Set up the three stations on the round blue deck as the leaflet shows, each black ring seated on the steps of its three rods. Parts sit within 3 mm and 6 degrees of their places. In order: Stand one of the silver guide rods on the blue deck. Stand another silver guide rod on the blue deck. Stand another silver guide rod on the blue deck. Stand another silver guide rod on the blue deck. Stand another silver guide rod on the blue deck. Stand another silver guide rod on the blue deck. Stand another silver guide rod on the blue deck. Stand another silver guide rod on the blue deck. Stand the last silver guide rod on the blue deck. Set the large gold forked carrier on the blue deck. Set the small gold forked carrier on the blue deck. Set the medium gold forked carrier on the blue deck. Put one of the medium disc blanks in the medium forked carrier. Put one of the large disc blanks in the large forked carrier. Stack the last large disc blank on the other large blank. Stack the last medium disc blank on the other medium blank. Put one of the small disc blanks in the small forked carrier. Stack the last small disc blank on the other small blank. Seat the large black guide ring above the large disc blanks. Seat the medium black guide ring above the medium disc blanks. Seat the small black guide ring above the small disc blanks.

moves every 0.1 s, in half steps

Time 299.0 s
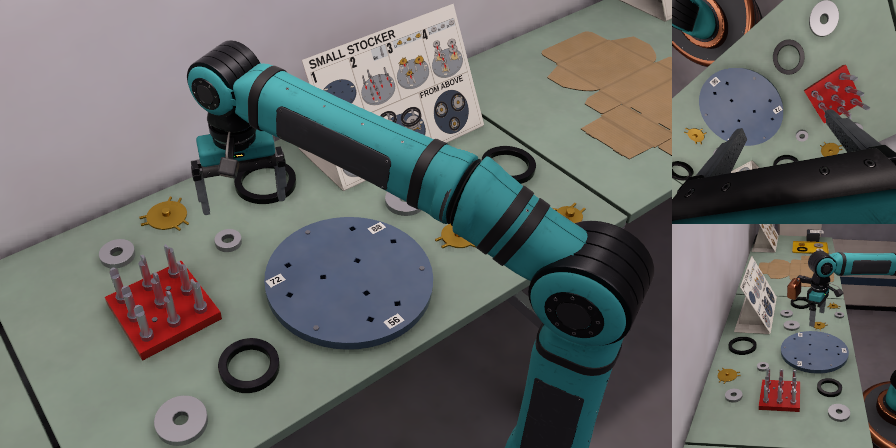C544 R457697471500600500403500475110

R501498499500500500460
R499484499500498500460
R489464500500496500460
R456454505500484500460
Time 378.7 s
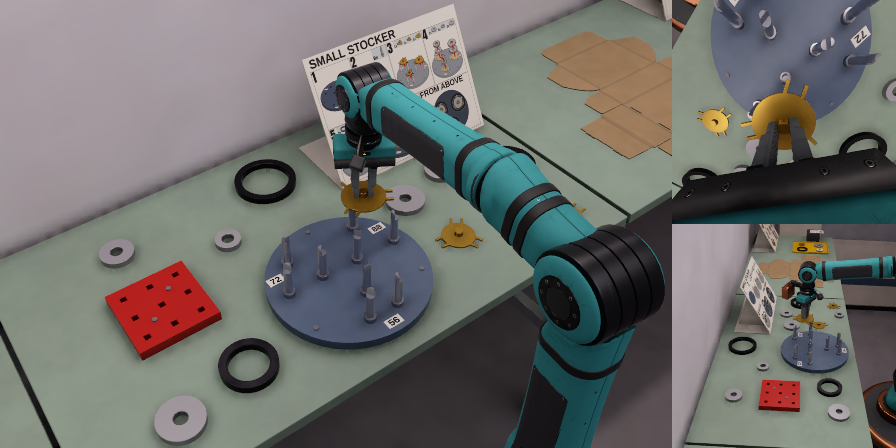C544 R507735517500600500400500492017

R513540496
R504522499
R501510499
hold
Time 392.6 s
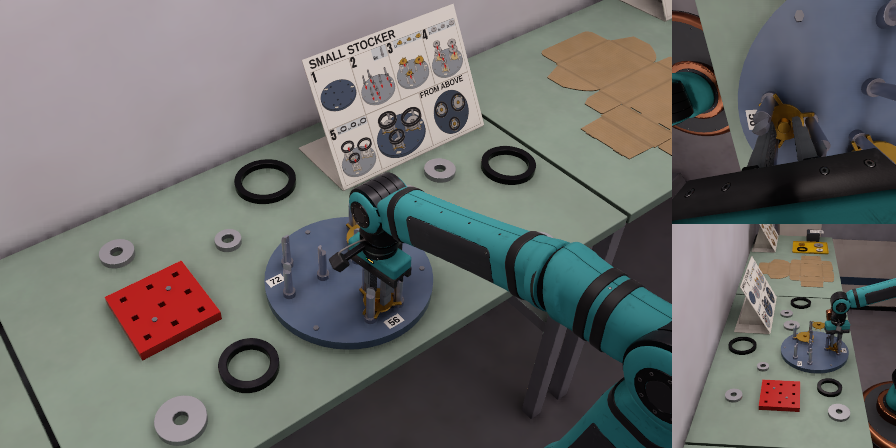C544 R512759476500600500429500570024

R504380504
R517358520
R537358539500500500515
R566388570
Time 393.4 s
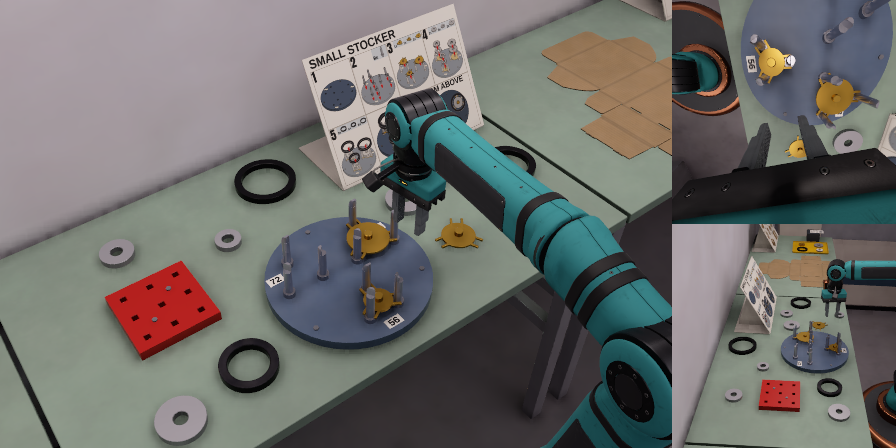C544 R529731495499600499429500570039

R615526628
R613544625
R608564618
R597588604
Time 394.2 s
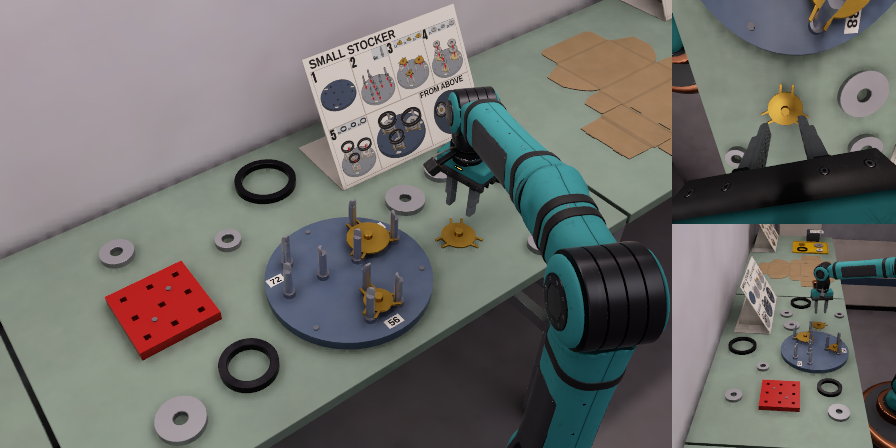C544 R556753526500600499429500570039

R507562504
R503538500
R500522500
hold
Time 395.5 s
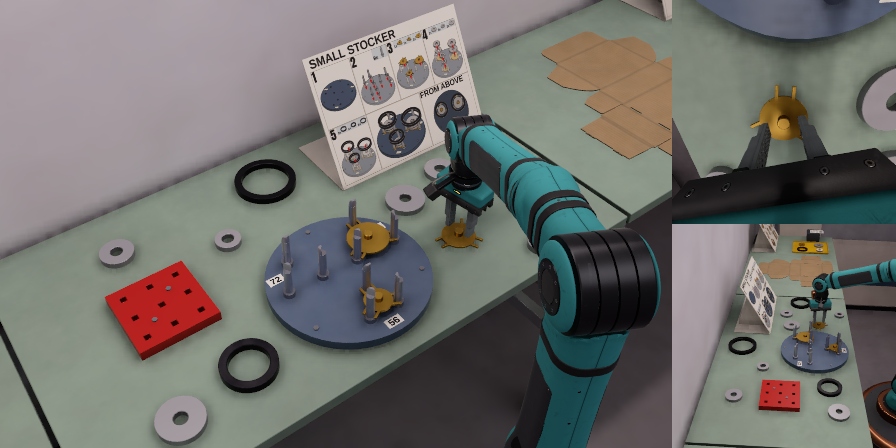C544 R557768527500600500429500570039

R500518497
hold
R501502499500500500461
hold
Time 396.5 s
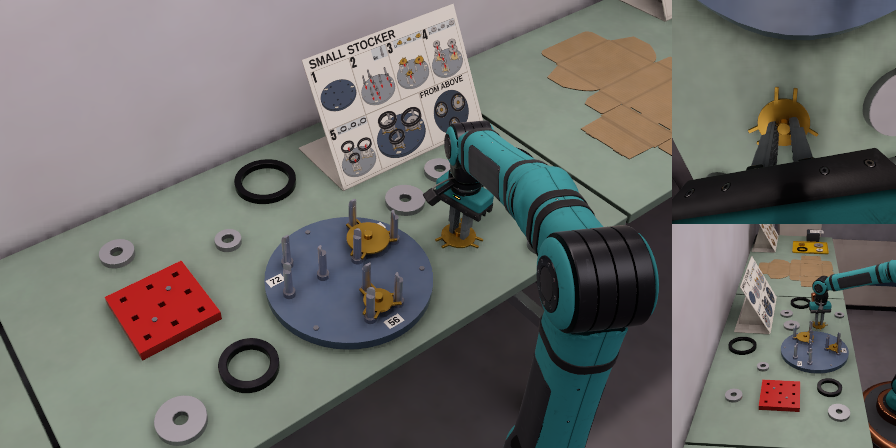C544 R557771527500600500429500570017

R493408496
R486374492501496501500
R466354483500492500500
R443348475500488500500
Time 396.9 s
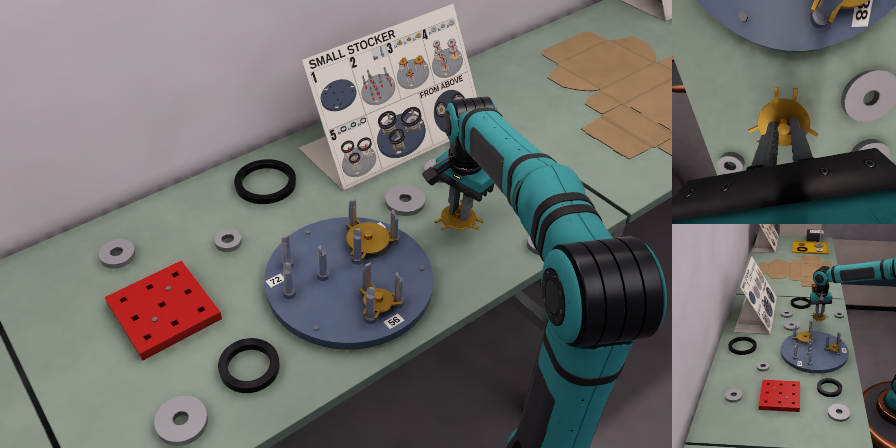C544 R555754526500600500427500569017

R415360464500482500500
R391380454500476500500
R369408444499470501500
R355432436499468501500
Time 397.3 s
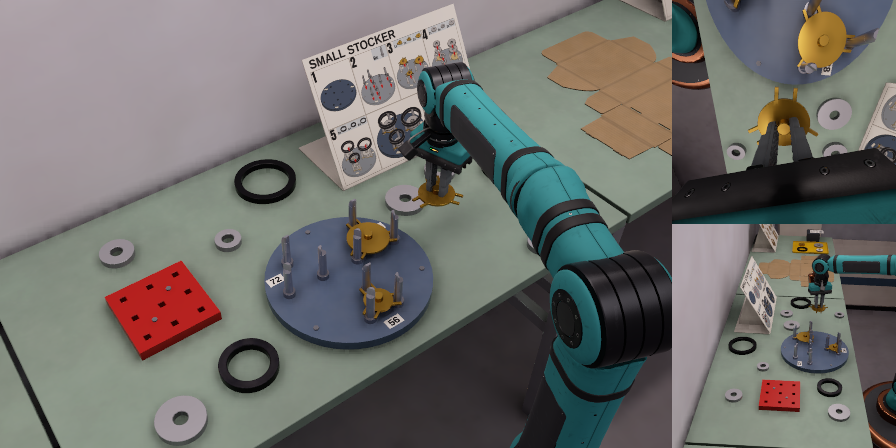C544 R540734520501600500420500560017

R347456433499466501500
R341474430500464503500
R338486430500464503500
R338494430499464501500
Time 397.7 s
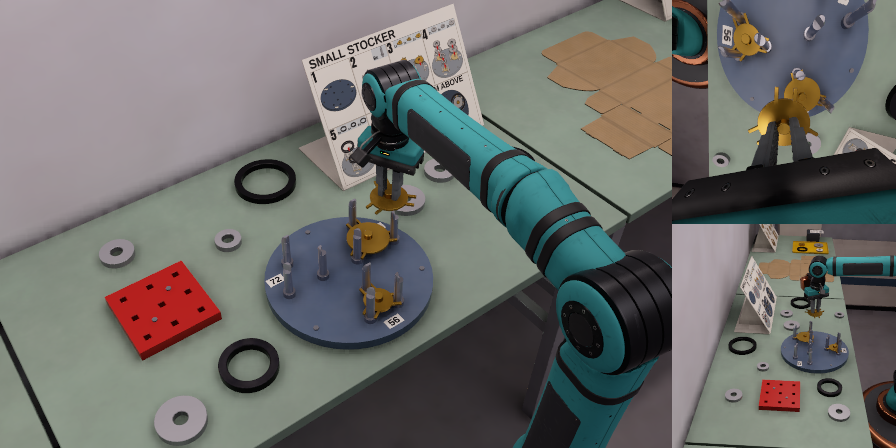C544 R515729510501600500410500544017

R338498430499464501500
R338500430499464501500
R338504430499464501500
R348510435499466501500
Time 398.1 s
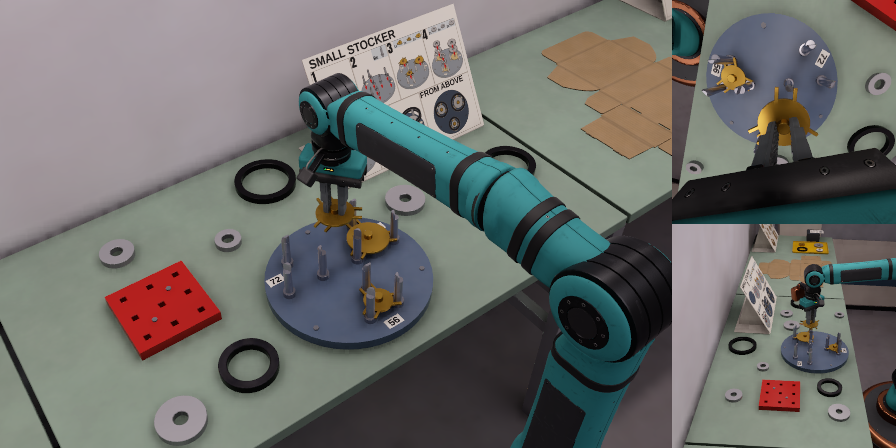C544 R490729499501600500403501526017

R388534451500474503500
R435560469
R473566485
R491554494
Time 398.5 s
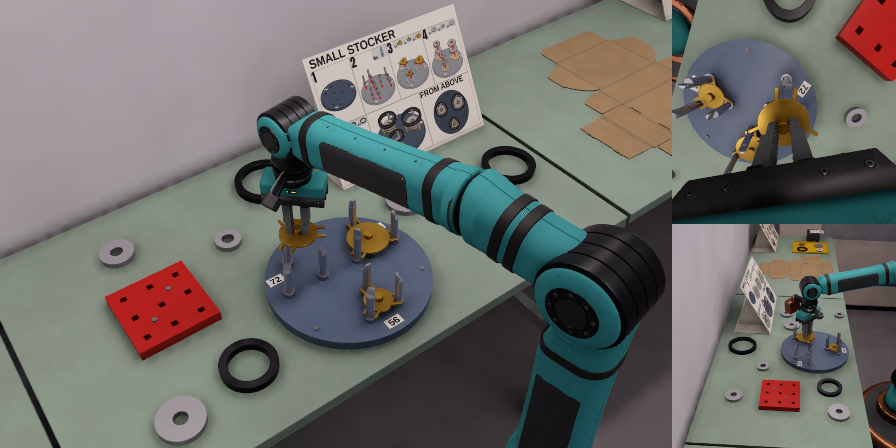C544 R476736493500600500401500515017

R497536497
R501520499500500500500
hold
hold
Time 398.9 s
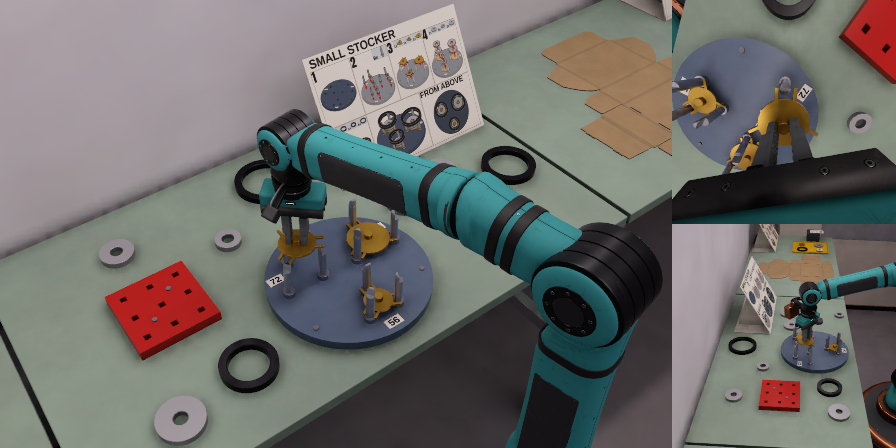C544 R475741493500600500401500515017

hold
hold
R501508499
R501522499500498500500
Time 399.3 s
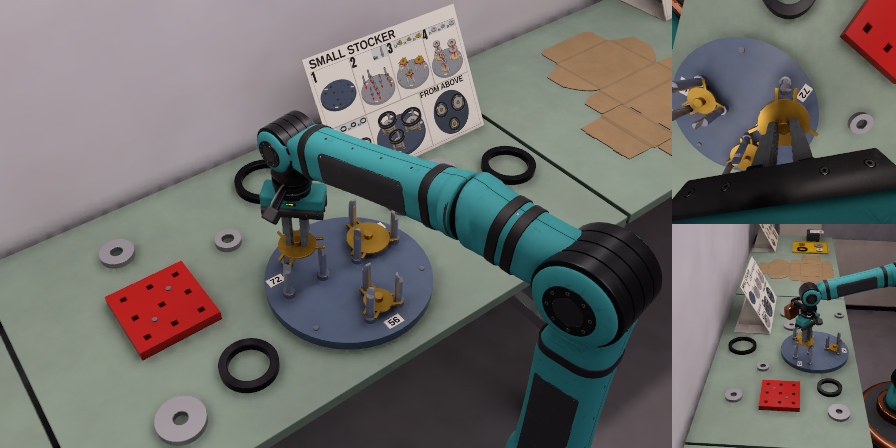C544 R475742493500600500401500515017

R501538499
R501552499
R501568499
R503582497
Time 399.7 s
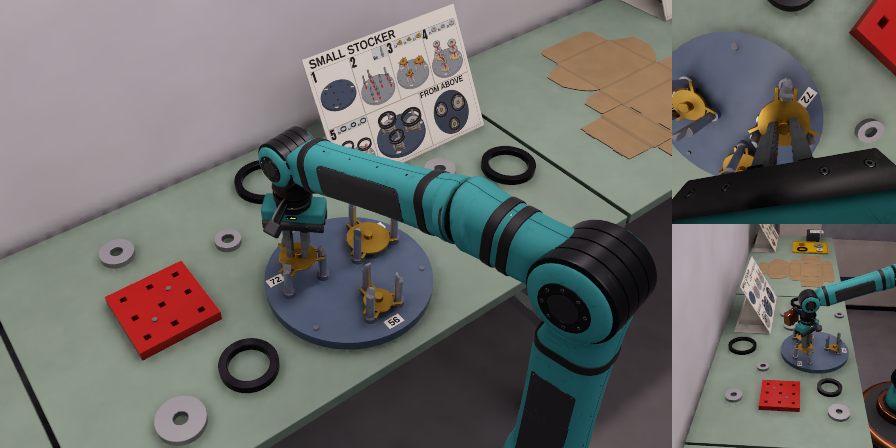C544 R475751493500600500401500514017

R504576499
R504560499
R503536500
R501520499
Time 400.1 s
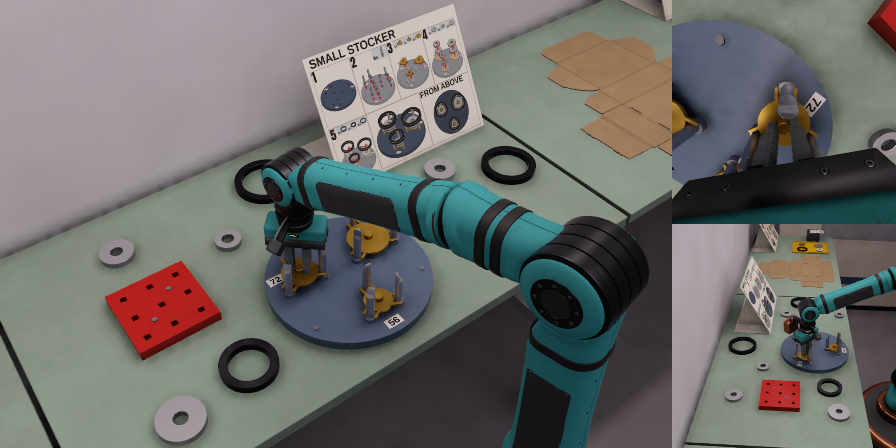C544 R475761493500600500401500514017

hold
hold
hold
R501500499500500500515
R501500499500500500506
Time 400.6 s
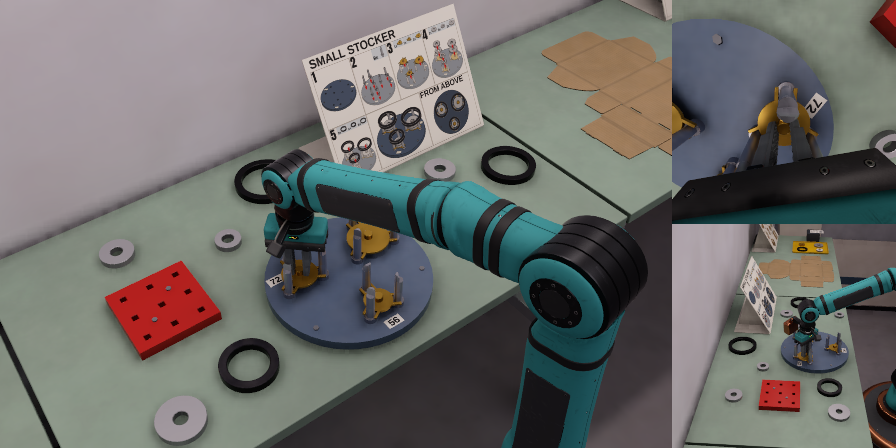C544 R475762493500600500401500514021

hold
hold
R503494500
R501472499
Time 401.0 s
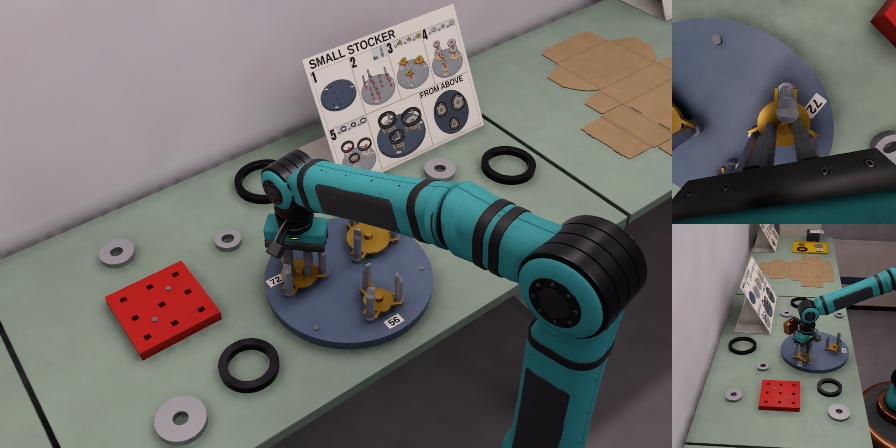C544 R475762493500600500401500514023

R497446500
R473410504500502500500
R444390512500504500500
R401404523500506500500
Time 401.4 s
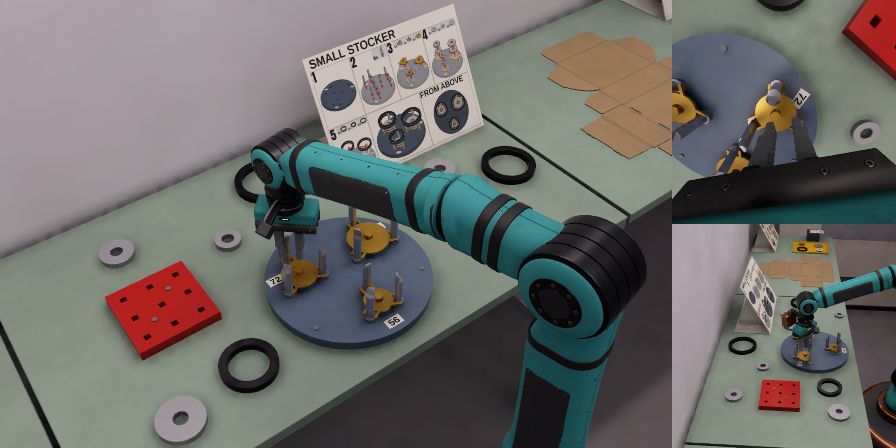C544 R470749494500600500401500515023

R366432531500506500540
R338462537500508500540
R325482538499508501540
R319494538499510501540
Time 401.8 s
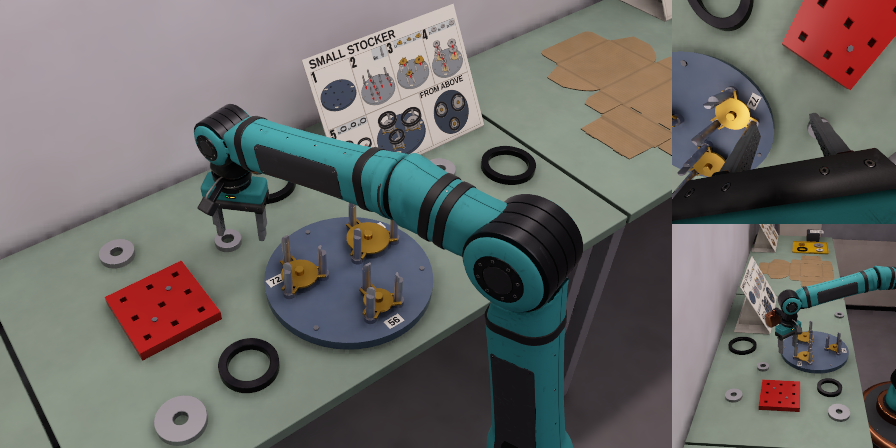C544 R445742500501600500402501519080

R319500538500510503524
R321502539501510501500
R321506539501510501500
R321512539500510500500
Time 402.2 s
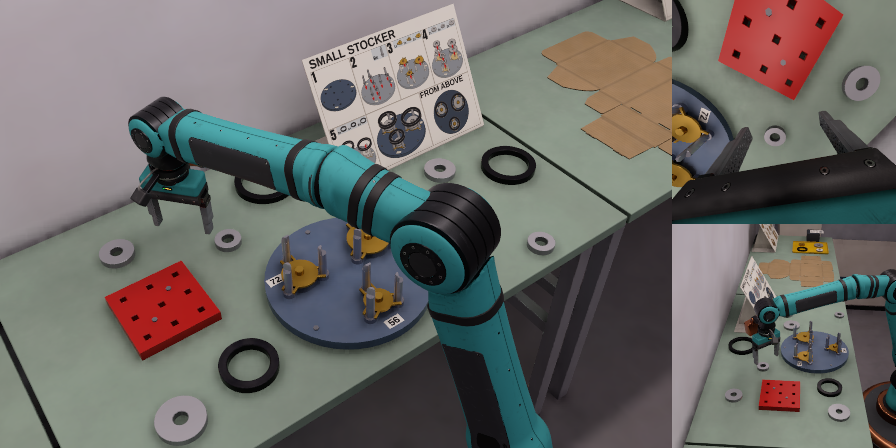C544 R416743506501600500403501525093

R321522539499510501500
R325536538500508503500
R335552537500508503500
R367570529
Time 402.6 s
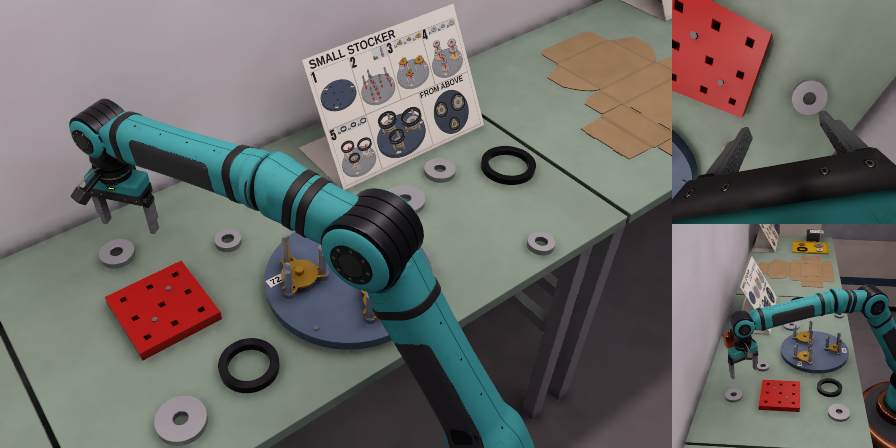C544 R389749513501600500404500529093

R404584520499506501500
R445576510
R475560506501502501500
R490538501
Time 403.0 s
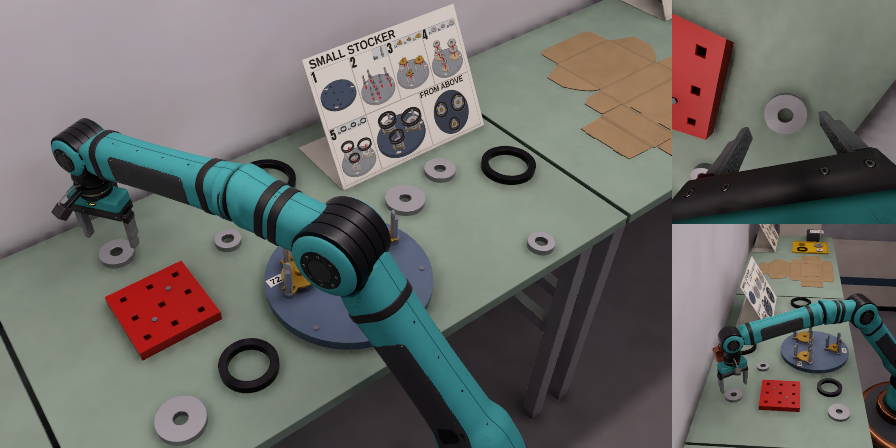C544 R379761515500600500405501531093

R499524499
hold
hold
hold
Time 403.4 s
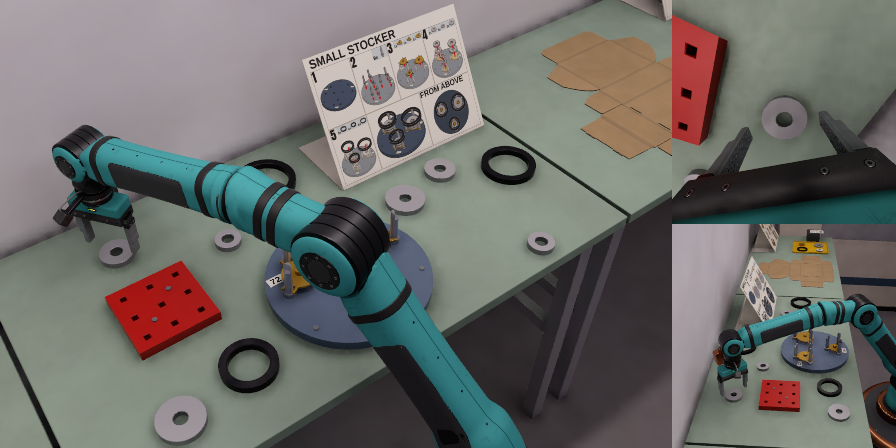C544 R379763515500600500405500531093

hold
hold
hold
R503496500
hold
R503494500
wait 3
R503516500
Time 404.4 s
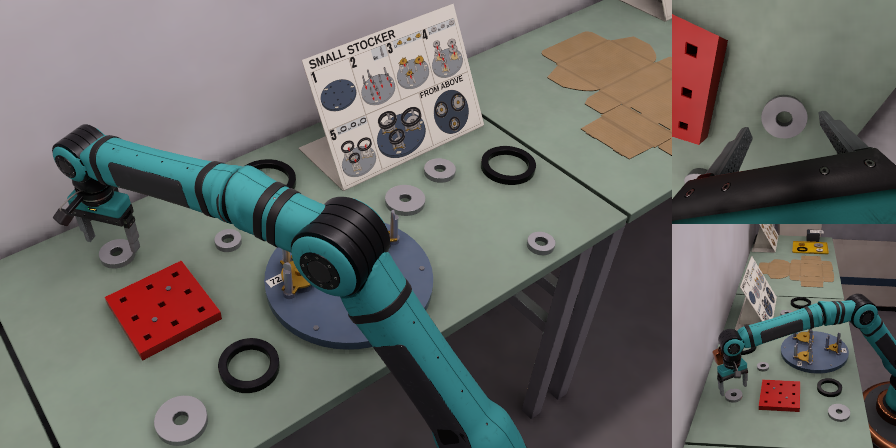C544 R379763515500600500405500531093

R503534500
R503544500
R501540499
R501526499
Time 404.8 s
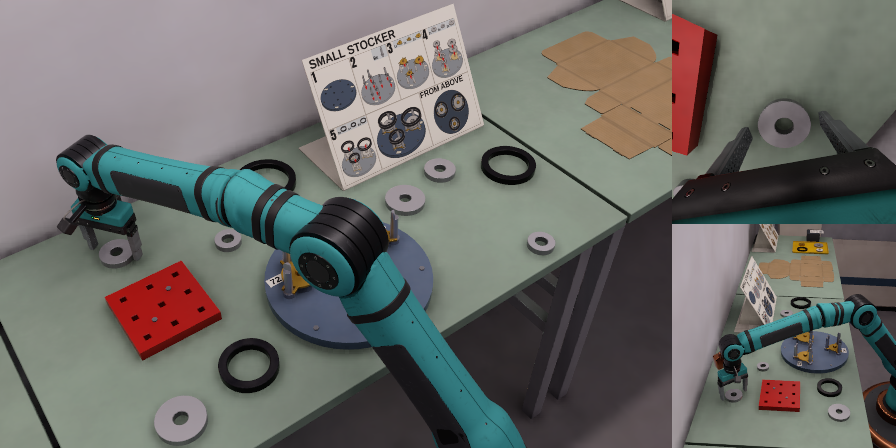C544 R379770515500600500405500531093

R501516499
hold
R501500499500500500460
R503498500500500500460
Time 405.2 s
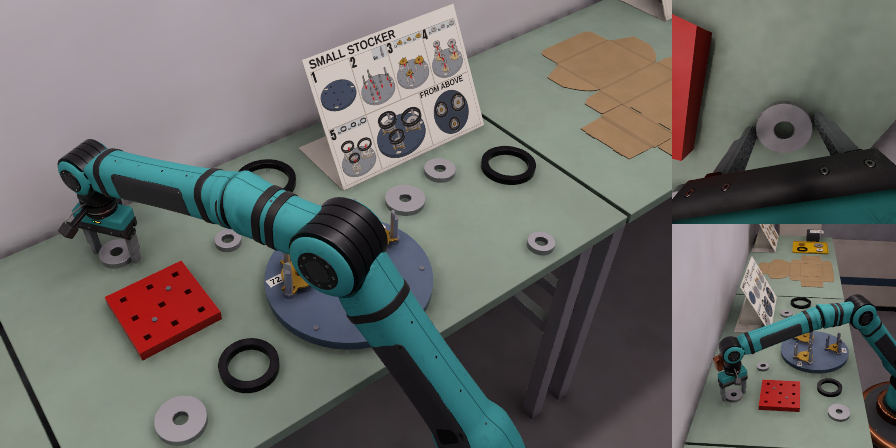C544 R379772515500600500405500531072

R504498499500500500460
R503498500500500500490
R501498499500500500490
R501498499500500500490
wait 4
R501472499
R504444499
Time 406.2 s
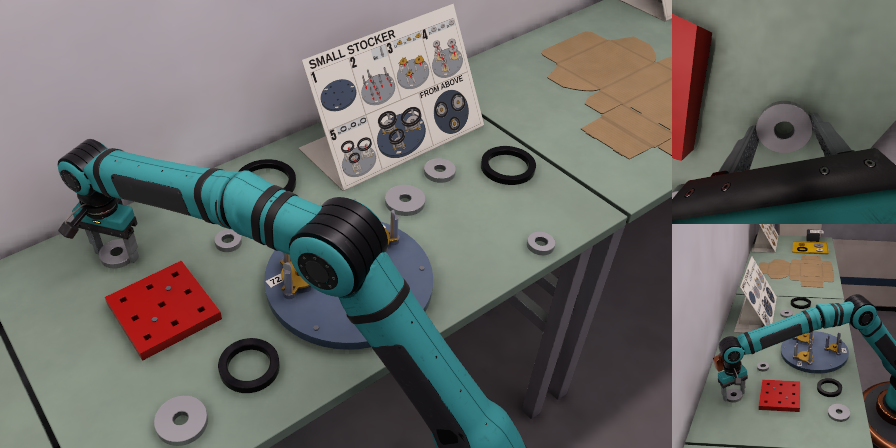C544 R379771515500600500405500531071

R508398497
R517362494
R541342490499502501500
R571342483
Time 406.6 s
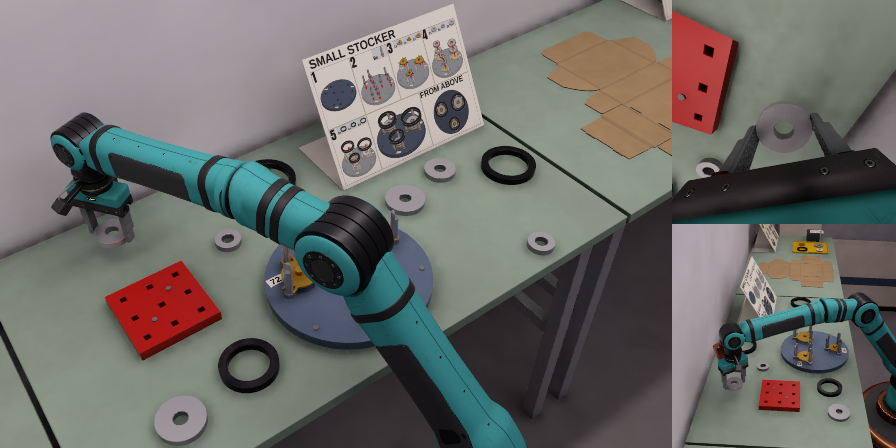C544 R381753515500600500405500531071

R607362474500504500500
R637384466500504500500
R657416461500506500500
R669440459500506500500
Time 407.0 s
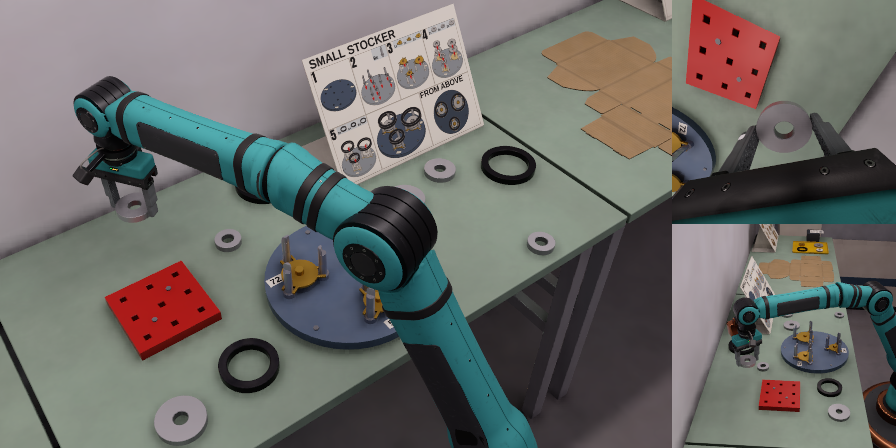C544 R400734510500600500406500533071

R676462458500506500500
R681476456501506499500
R684486453501506499500
R684492453501506499500
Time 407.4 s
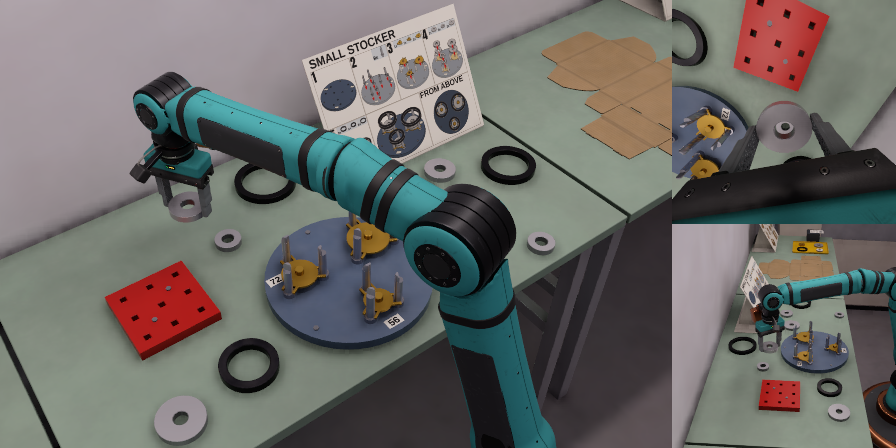C544 R428730504499600500407499536071

R684496453499506499500
R684498456499506499500
R682500455499506499500
R674506458501506499500
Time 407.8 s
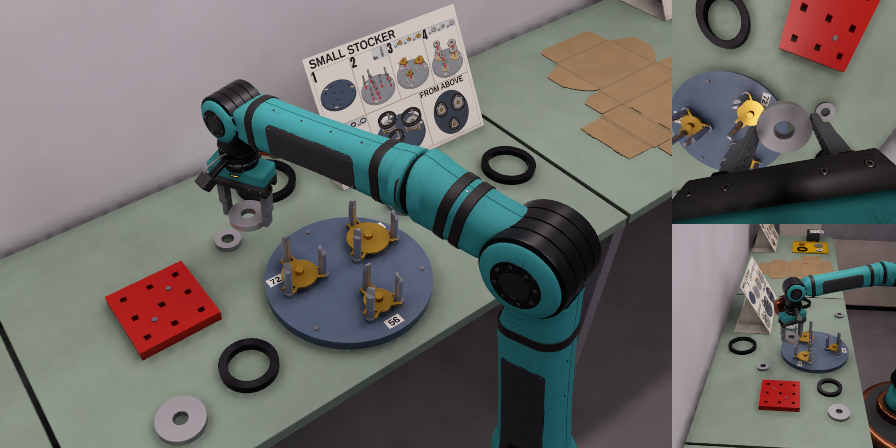C544 R457730497499600500408500540071

R637530466
R592554478501504499500
R548562488
R523556494
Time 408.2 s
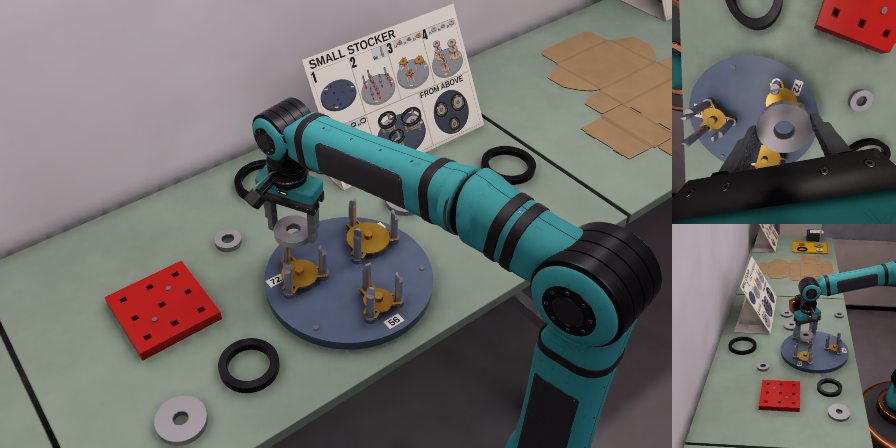C544 R474737493500600500409500542071

R510536496
R504522499
hold
hold
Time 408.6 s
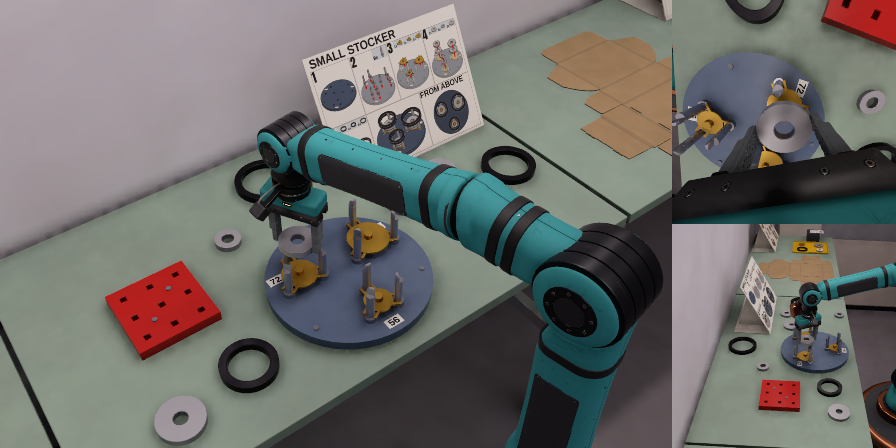C544 R475742493500600500409500542071

hold
hold
R501508499
R501522499
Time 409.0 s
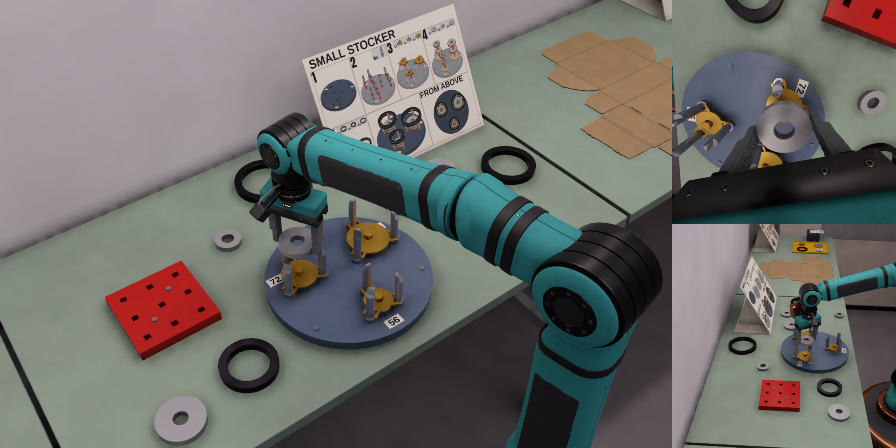C544 R475743493500600500409500542071

R501538499
R501550499
R501566499
R503576497
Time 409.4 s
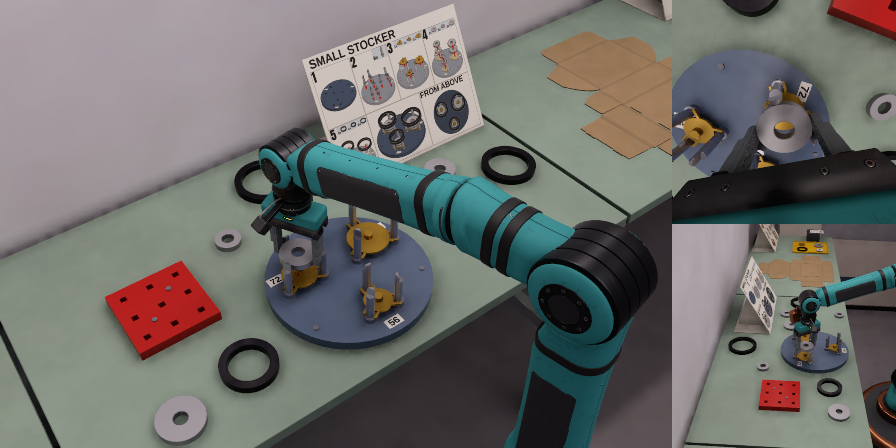C544 R475752493500600500409500542071

R504570499
R504554499
R503534500
R501518499
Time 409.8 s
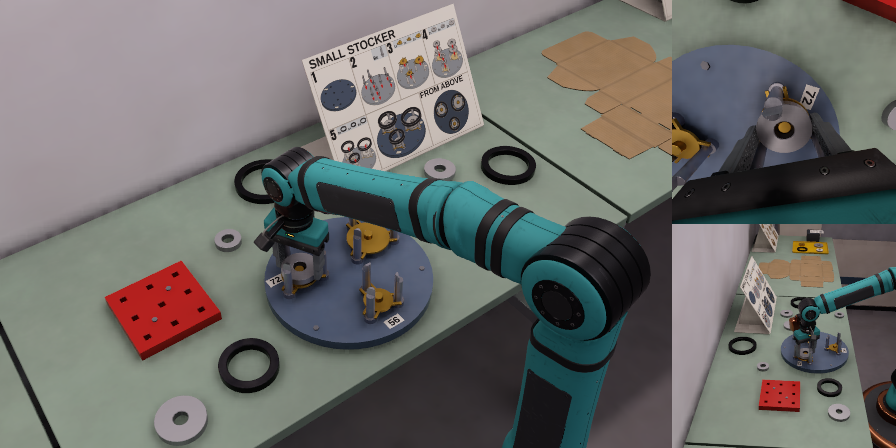C544 R475761493500600500409500542071

hold
hold
hold
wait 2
R501500499500500500514
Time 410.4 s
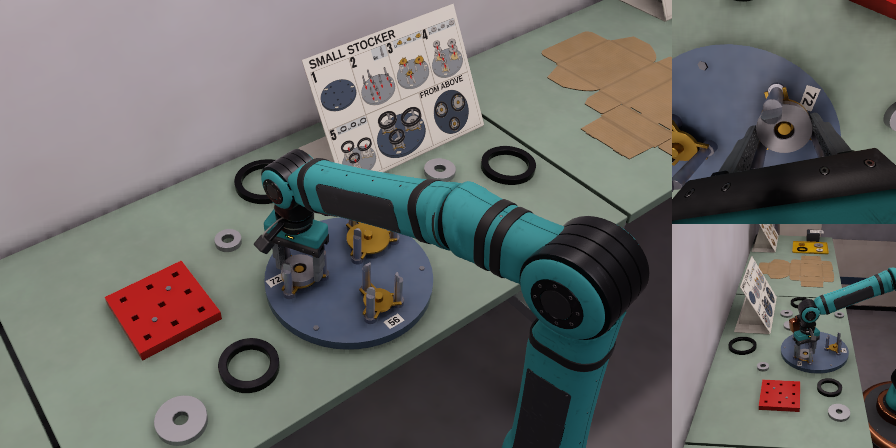C544 R475761493500600500409500542071

R501500499500500500507
hold
hold
R501484499
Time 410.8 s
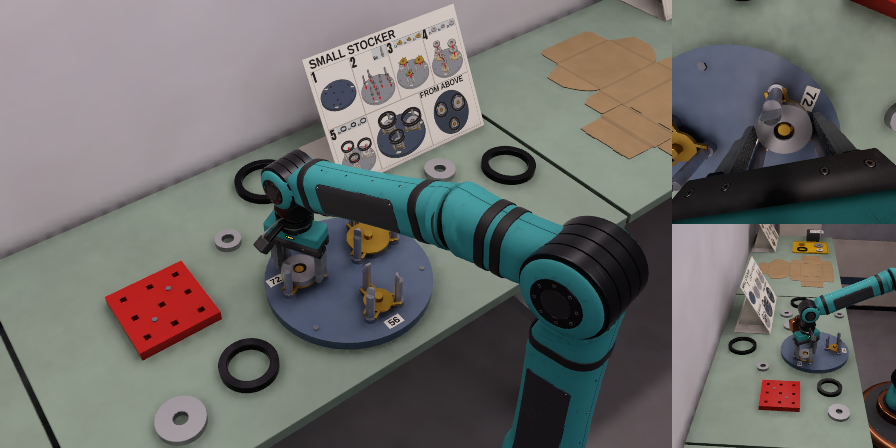C544 R475762493500600500409500542078

R500462494
R486444472
R463436435
R438444397
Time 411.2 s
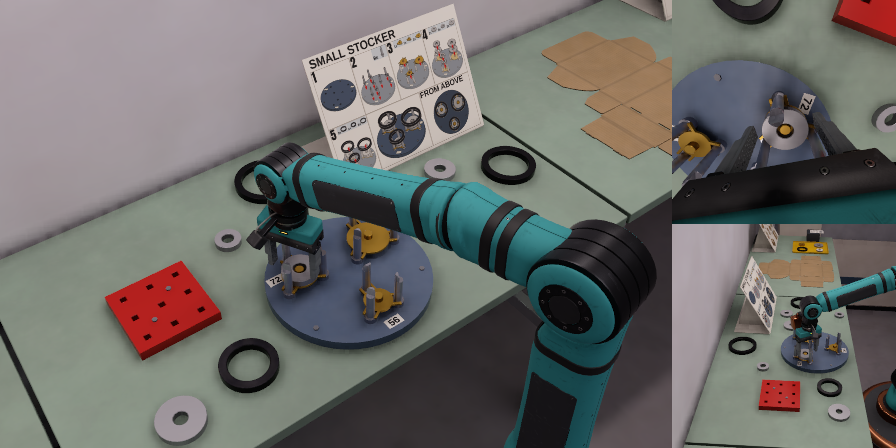C544 R472754487500600500409500542078

R421464369
R411480354499500501532
R407492347
R404496344
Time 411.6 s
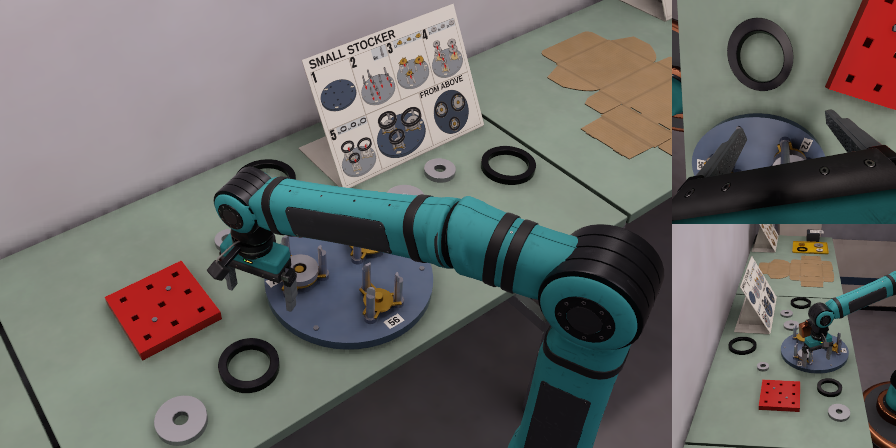C544 R458751465500600501409500542110

R406500342
R406502342
R406504342
R404506344
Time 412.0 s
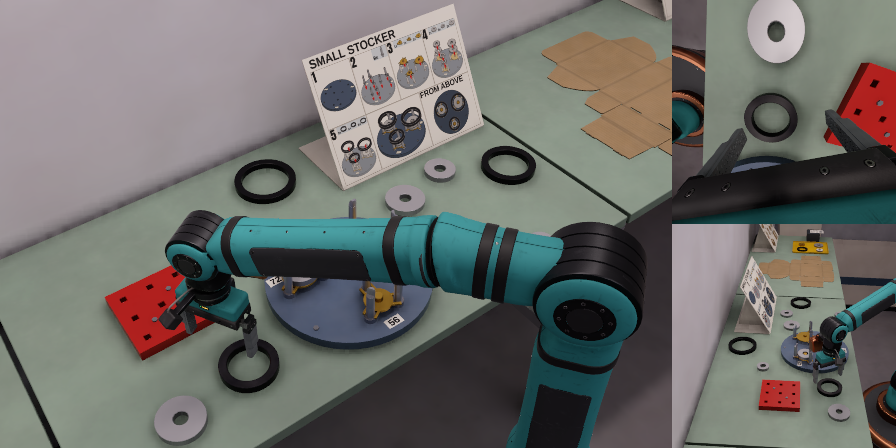C544 R442751441500600501409500542110

R406510345
R413516355
R424524372
R441526400
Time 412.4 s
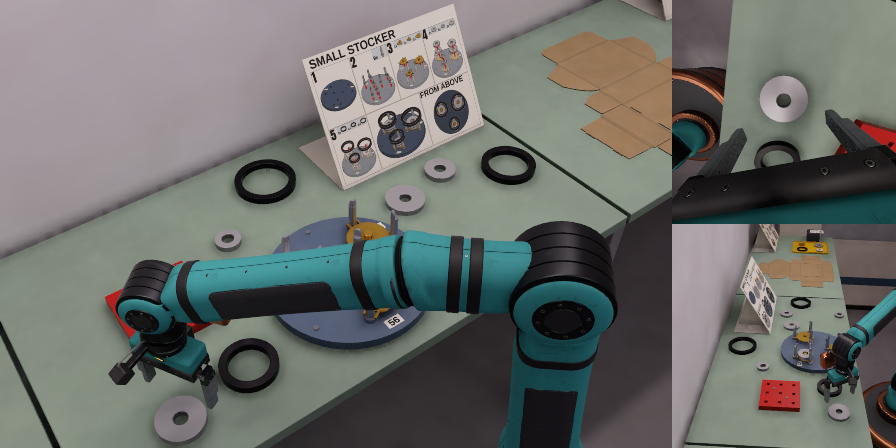C544 R429754419500600501409500542110

R460528430
R477524458
R489518477
R496512490
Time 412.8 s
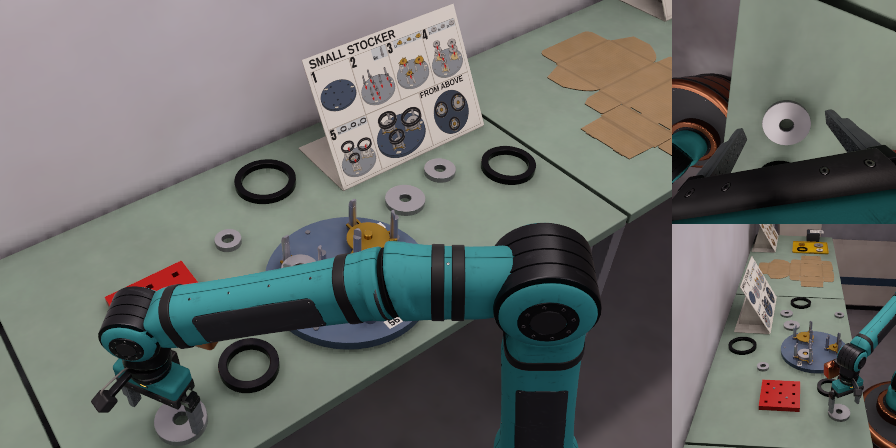C544 R425758412500600500409500542110

hold
hold
hold
hold
R510510513
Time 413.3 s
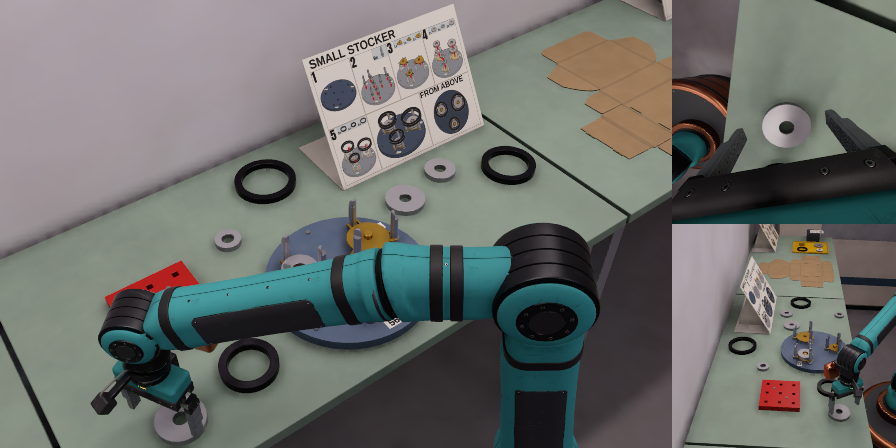C544 R425759412500600500409500542110

R519524527
R521544535
R520558531
R513556521
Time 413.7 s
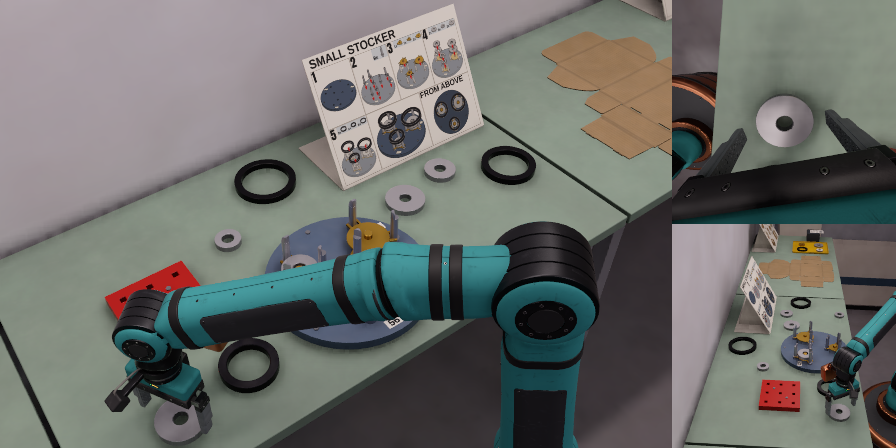C544 R427766417500600499409500542110

R507546510
R504530504
R503518500
hold
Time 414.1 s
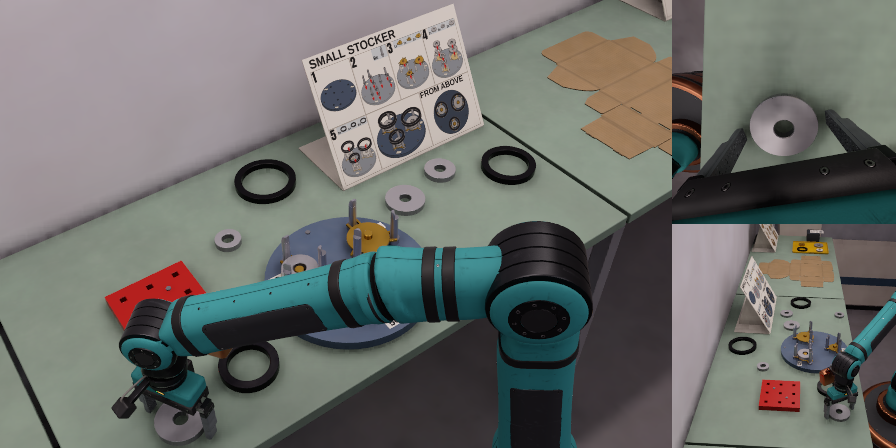C544 R428771418500600500409500542110

R501502499500500500460
R501500499500500500460
R503498500500500500460
R503498500500500500460
R503498500500500500490
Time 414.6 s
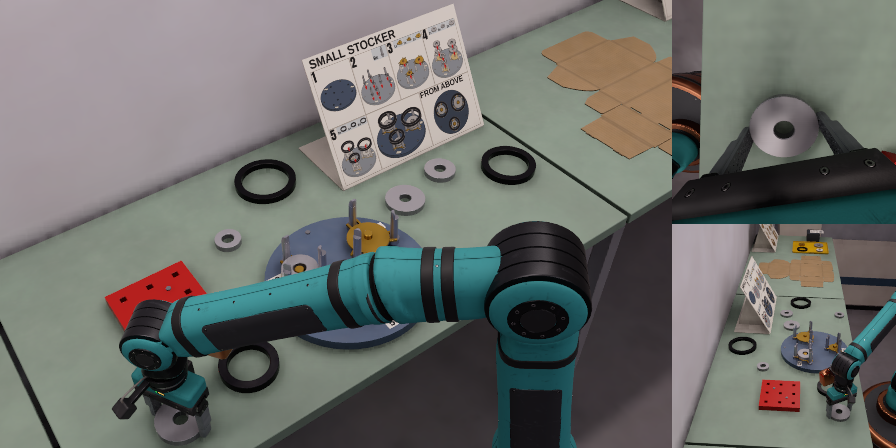C544 R428772418500600500409500542087

R501498499500500500490
R501498499500500500490
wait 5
R503474500
R503444500
R509400506
R517366517
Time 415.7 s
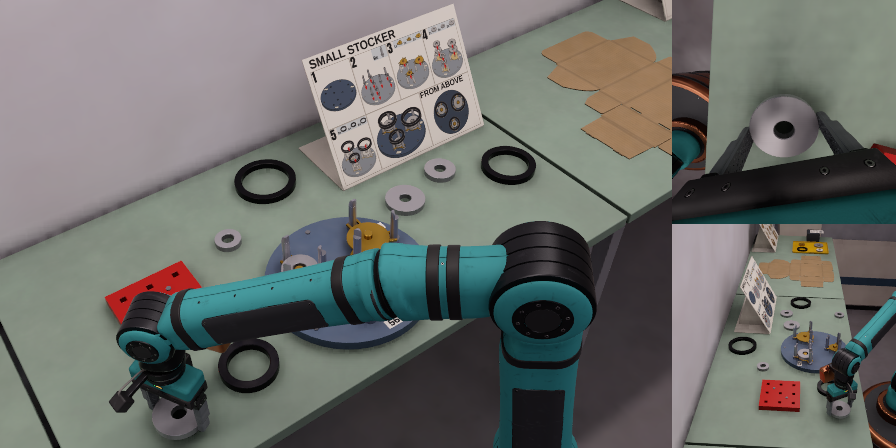C544 R428765418500600500409500542087

R536348538
R554350562
R576366586
R590388605
